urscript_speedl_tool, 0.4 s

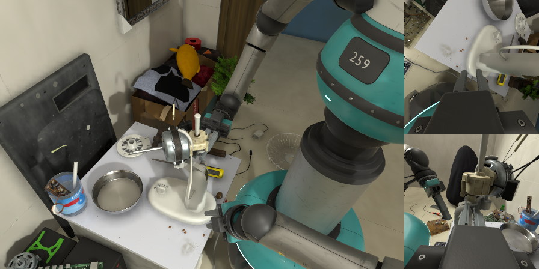R 24 543 481, -42 7 -91, -91 0 42, 8. L 59 646 350, -33 82 46, -21 -54 81, 20. Camera 752, 4 70 72, 100 -6 0

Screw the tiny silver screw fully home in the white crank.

speedl(in_tool([0.000, 0.005, 0.002, 0.71, 0.01, -0.05]), a=5) # right
rq_move(255) # right
speedl(in_tool([0.000, 0.000, 0.000, 0.00, 0.00, 0.00]), a=5) # left
rq_move(192) # left
